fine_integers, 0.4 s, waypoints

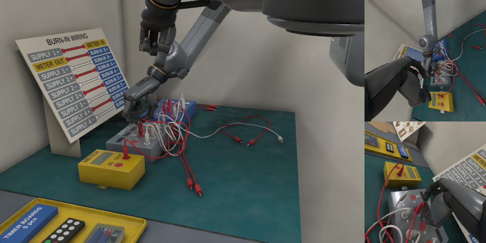R 622 -51 91, 3 5 -100, 74 67 6, 3, tips 17 32 108, 25 60 109, 6 44 75, -13 40 67. L 502 99 293, 17 -1 -99, -48 87 -9, 7, tips 17 -30 108, 25 -63 109, 6 -44 75, -13 -40 66. Base. Camera 252 762 424, 26 -90 -35, -96 -28 0
62160,-5092,9143,12793,28602,936,323,1664,3239,10791,2516,6045,10932,560,4379,7457,-1309,4009,6668,50209,9935,29261,-7456,28839,-752,720,1739,-2990,10787,2542,-6310,10908,560,-4410,7503,-1311,-4026,6648,0,0,0

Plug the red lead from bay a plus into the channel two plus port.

61921,-5173,9018,12801,28609,942,18,1727,3538,10672,2497,5633,10812,560,4379,7557,-1309,4109,6668,50193,9923,29269,-7455,28837,-751,748,1731,-2985,10787,2570,-6337,10901,560,-4394,7474,-1325,-4062,6643,2,0,-2
